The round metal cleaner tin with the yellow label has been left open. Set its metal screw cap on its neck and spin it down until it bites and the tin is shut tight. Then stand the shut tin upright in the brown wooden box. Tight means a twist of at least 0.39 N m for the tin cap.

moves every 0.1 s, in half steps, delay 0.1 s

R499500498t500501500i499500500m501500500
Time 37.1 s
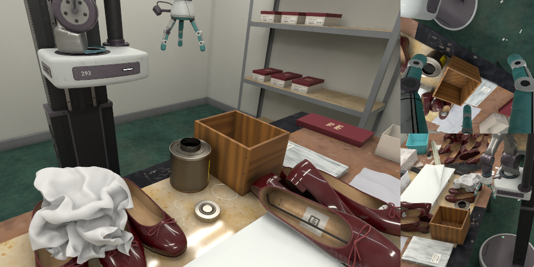C526 R489524454501600500578500563119t500431623i559534623m441534623e444433440

R503506486500496500500t500512500i490494500m510494500
R507518467500488500500
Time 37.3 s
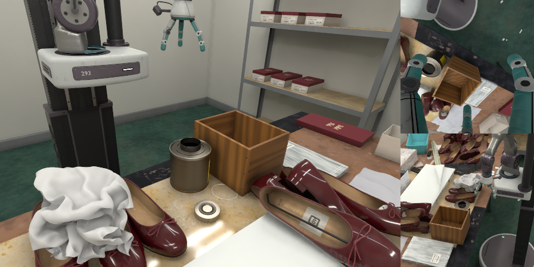C526 R489524454500600500578500563119t500432623i559534623m441534623e444433440

R513532444501478502500t500511500i491495500m509495500
R518544425501470502500t500507499i491495499m509495499
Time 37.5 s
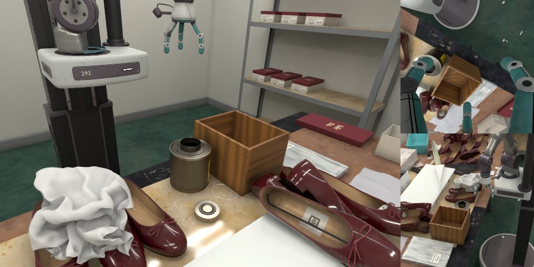C526 R490526450500600500574500567103t500442624i550529624m450529624e445433440

R522550412500466500500t500506500i492495500m508495500
R523554408502464499500t500505500i497498500m503498500
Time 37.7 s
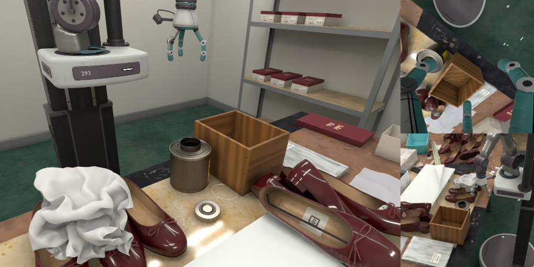C526 R492531442500600500566500575093t500446623i546527623m454527623e449435438

R522554406502464499500t500505500i497498500m503498500
R524554405502464499500t500504501i488493500m512493500
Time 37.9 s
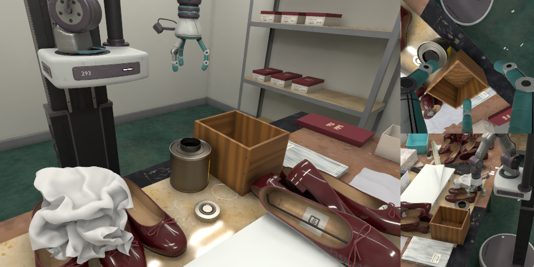C526 R494536433500600500556500583087t500449623i543525623m457525623e453437434

R524554407502464499500t500501500i498499500m502499500
R524556407502464499500i497498500m503498500
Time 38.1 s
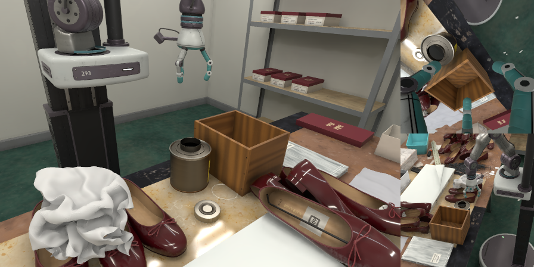C526 R496542424499600500546500589078t500452624i538522624m462522624e459440429

R523556408501464497500t500501499i504503499m496502499
R523554408501464497500i503502500
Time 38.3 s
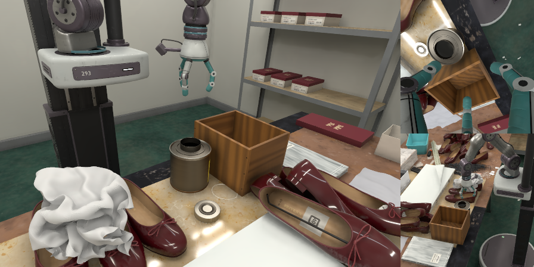C526 R499548414499600500534500594078t500451624i538522624m462522624e464444424

R524554407501464497500t500501500m497502500
R524556407501462497500
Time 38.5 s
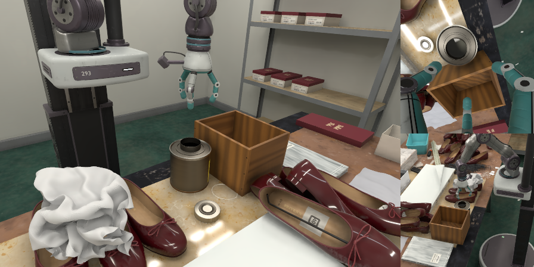C526 R501553405499600500522500598080t500453623i540523623m460523623e468449418

R524556407501462497500
R523558410499464498500
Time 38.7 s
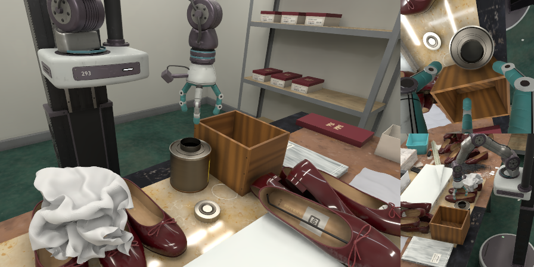C526 R503559395499600500509500600082t500452623i541524624m458524623e471454411

R522562412499470498500
R522566417499478498500
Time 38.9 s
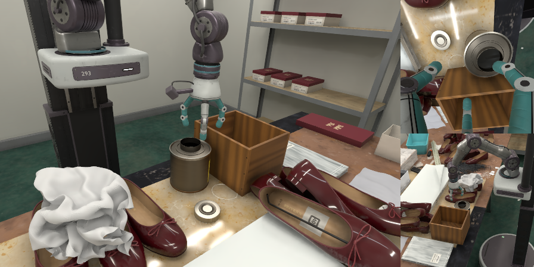C526 R506565386499600500497500600082t500452623i541524624m458524623e474461405

R520572424499488498500
R517580433
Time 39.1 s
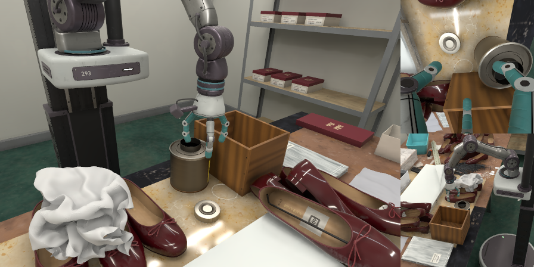C526 R508572378499600501490499599082t500452623i541524624m458524623e476469399

R512580448
R506574466
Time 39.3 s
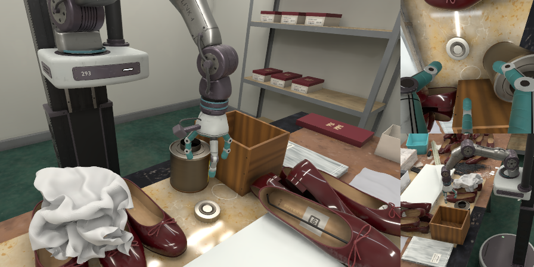C526 R509580371499600501489499599082t500452623i541524624m458524623e478478394

R504562481
R502548493
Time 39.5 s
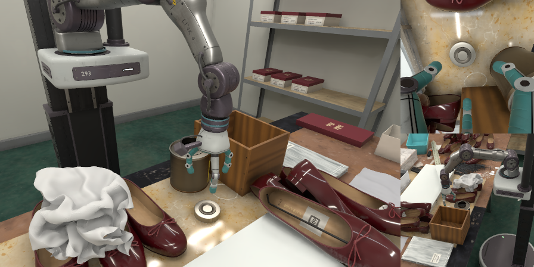C526 R510588368499600501489499599082t500452623i541524624m458524623e479486392

R499530498
hold
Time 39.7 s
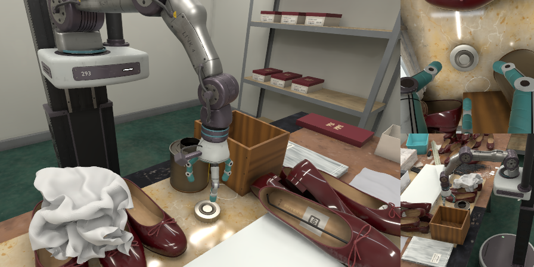C526 R510592368499600500489500599082t500452623i541524624m458524623e479492391

hold
hold
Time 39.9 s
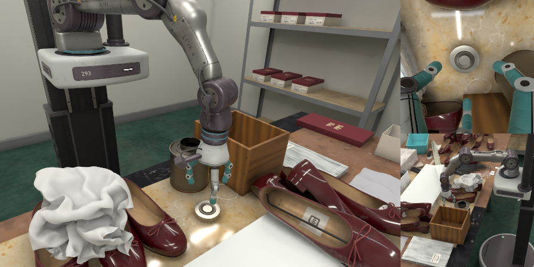C526 R510593368500600500489500599082t500452623i541524624m458524623e479493391

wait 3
R496498501
hold
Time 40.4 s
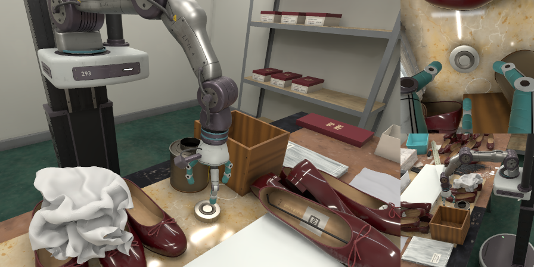C526 R510593368500600500489500599082t500452623i541524624m458524623e479493391

hold
R497502499
R497522493
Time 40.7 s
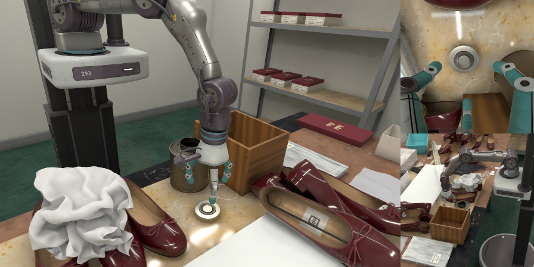C526 R510593368500600500489500599082t500452623i541524624m458524623e479493391

R495544487
R495560487
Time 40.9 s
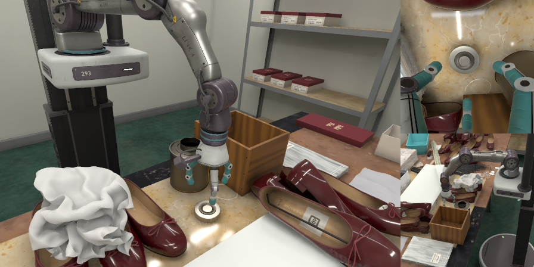C526 R510595367500600500489500599082t500452623i541524624m458524623e479494390

R496564491
R497556497
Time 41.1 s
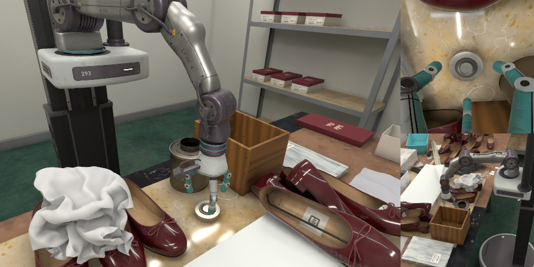C526 R510601366499600500489500599082t500452623i541524624m458524623e479501389

R497540499
R498522501
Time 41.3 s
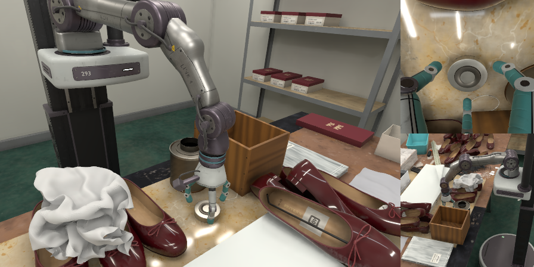C526 R509607365499600500489500599082t500452623i541524624m458524623e479507389

hold
hold
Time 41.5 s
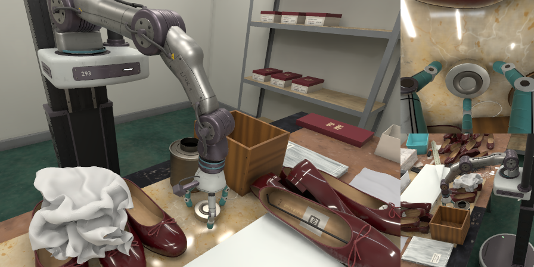C526 R509610365499600500489500599082t500452623i541524624m458524623e479510389

hold
Rt500505500i497498500m504498500
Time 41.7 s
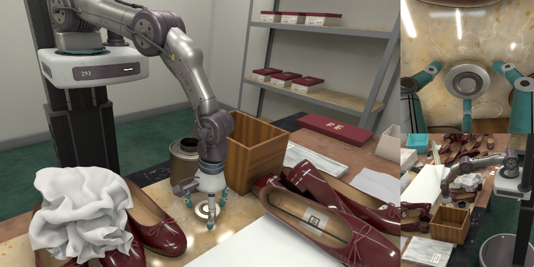C526 R509610365500600500489500599082t500452623i541524624m458524623e479510389

hold
Ri496498500m504498500
Ri496498500m504498500
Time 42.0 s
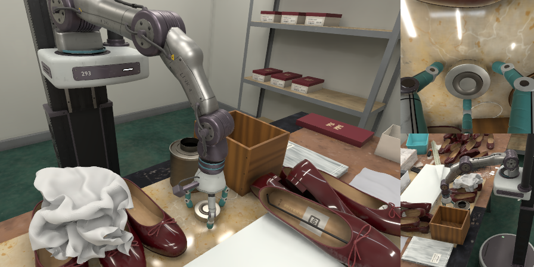C526 R509610365500600500489500599077t500456623i540523624m460523623e479510389

Ri496498500m504498500
Rt500504500i496498500m504498500
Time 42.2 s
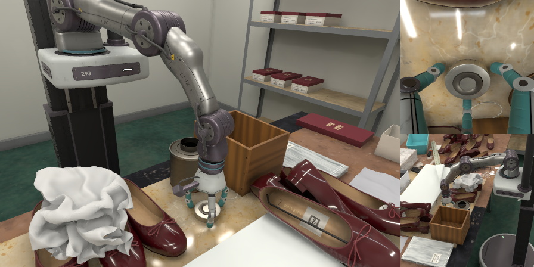C526 R509610365500600500489500599074t500457623i538522624m462522623e479510389

Ri496498500m504498500
Rt500505500i496498500m504498500
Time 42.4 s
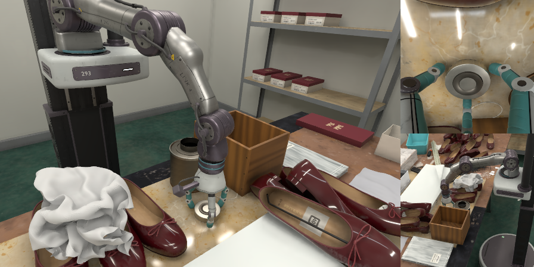C526 R509610365500600500489500599070t500458623i536521624m464521623e479510389

Rt500505500i496497500m504497500
Rt500505500i496497500m504497500
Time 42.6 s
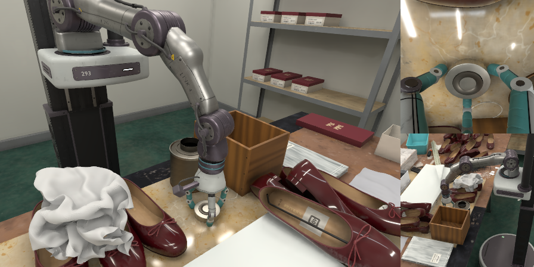C526 R509610365500600500489500599065t500461623i534520624m466519623e479510389

Rt500501500i499499500m501499500
Rt500513497i483490495m517490495
Rt500526492i468482486m532482486
Rt500534485i459477475m540477476
R496488500i460477476
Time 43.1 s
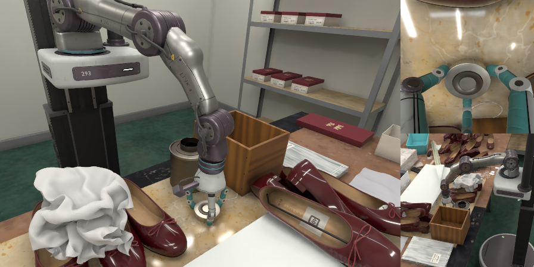C526 R509610365500600500489500599059t500464623i532518623m469518623e479510389

R496468500t500532486m539478477
R496440500500498500500
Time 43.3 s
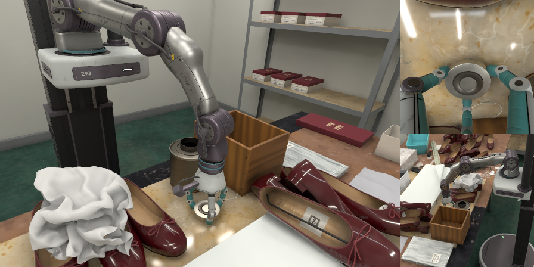C526 R509609365500600500489500599058t500465623i532518623m469518623e479510389

R498414501500496500500
R495396508500496500500
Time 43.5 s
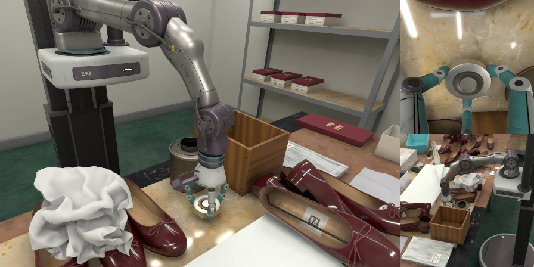C526 R509604365500600500489500599058t500466622i532518623m469518623e479504389

R492388518500496500500
R484392536
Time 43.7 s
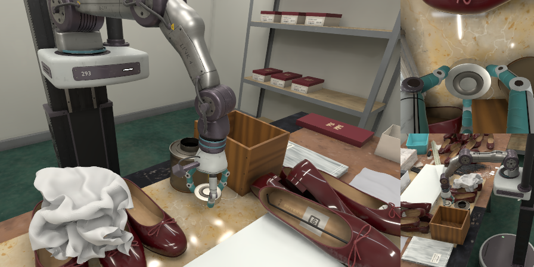C526 R509594366500600500487500599058t500466622i532518623m469518623e479494389

R475404557501496502500
R468426579501496502500
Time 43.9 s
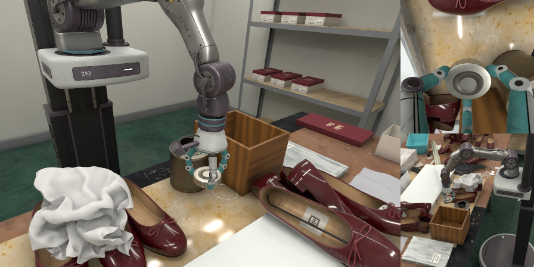C526 R508583369501600499487501599058t500466622i532518623m469518623e478482392

R461450594501496502500
R460474597501496502500
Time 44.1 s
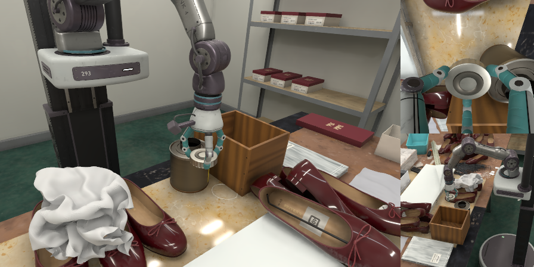C526 R505575376501600499485501599058t500466622i532518623m469518623e476472396

R463490587501496502500
R470500572
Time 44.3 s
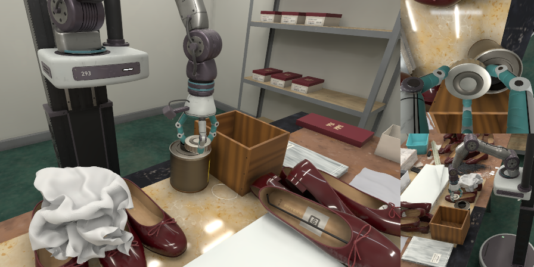C526 R502572386501600500484501599058t500466622i532518623m469518623e476466402

R476504554501498502500
R483504534m539479477
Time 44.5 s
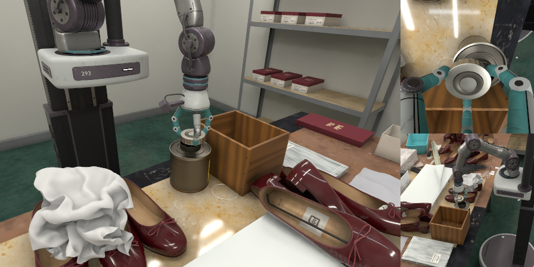C526 R499572394500600500483500599058t500466622i532518623m469518623e476463406

Rm539479477
Rm539479478
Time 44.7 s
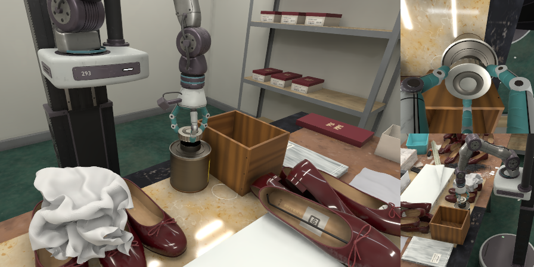C526 R497572398500600500482500598058t500466622i532518623m469518623e476462408

Rm539479478
Rm539479477
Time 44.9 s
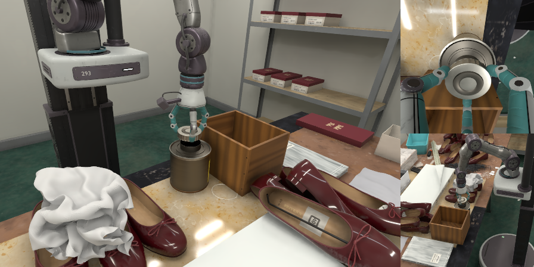C526 R497572398500600500482500598058t500466622i532518623m469518623e477462408

R498500501m539479477
R500504500m539479477
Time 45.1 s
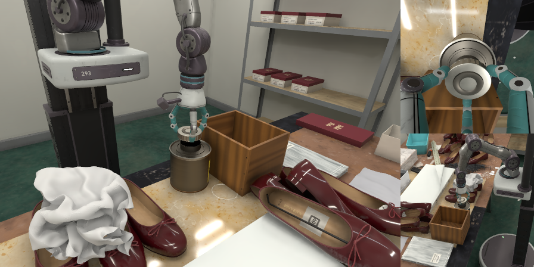C526 R497572398500600500482500598058t500466622i532518623m469518623e477463408

R501508502m539479478
R501510502m539480478
